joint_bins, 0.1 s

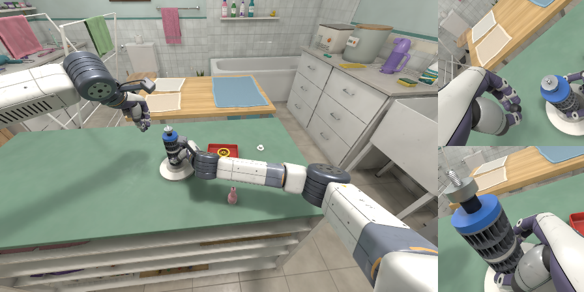R joints 62 17 -82 93 8 -52 133, 618 123 909, 27 78 -57, 94 -33 0, 49, tips 16 13 124, 24 77 125, 6 77 125, -10 43 56, -22 42 51. L joints 106 49 -95 104 72 -72 56, 599 198 1067, 0 0 -100, -100 5 0, 8, tips 15 -36 125, 24 -61 126, 6 -58 125, -10 -41 57, -21 -41 52. Torso joints 669. Base. Camera 132 -7 1387, 74 -7 -67, -9 -100 0

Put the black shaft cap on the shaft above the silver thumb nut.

128 128 128 128 128 128 128 90 128 128 128 128 128 128 128 128 128 128 128 128 128 128 128 128 119 129 123 129 127 129 0 128 128 128 128 128 128 128 128 128 128 128 128 128 128 128 128 128 128 128
